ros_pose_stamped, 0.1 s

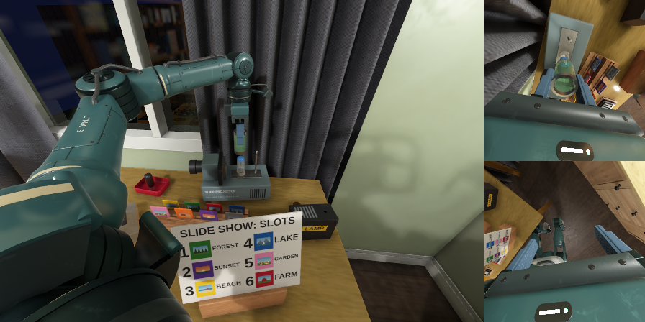R 353 -264 415, 0 0 -100, 0 -100 0, 110. L 497 416 229, 1 0 -100, -73 -69 -1, 41. Base. Head 41 34. Camera 96 58 504, 62 54 -56, 66 -75 0
right_pose: {position: {x: 0.3534, y: -0.2637, z: 0.4147}, orientation: {x: 1.000, y: 0.000, z: 0.001, w: 0.000}}
right_gripper: {position: 0.1100}
left_pose: {position: {x: 0.4968, y: 0.4158, z: 0.2288}, orientation: {x: -0.918, y: 0.396, z: -0.005, w: 0.001}}
left_gripper: {position: 0.0407}
base: {forward: 0.0000, left: 0.0000, turn_left: 0.000}
head: {pan: 0.717, tilt: 0.599}

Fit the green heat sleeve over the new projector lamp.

left_pose: {position: {x: 0.4975, y: 0.4151, z: 0.2208}, orientation: {x: -0.918, y: 0.396, z: -0.005, w: 0.001}}
left_gripper: {position: 0.0369}
base: {forward: 0.0001, left: 0.0000, turn_left: 0.000}
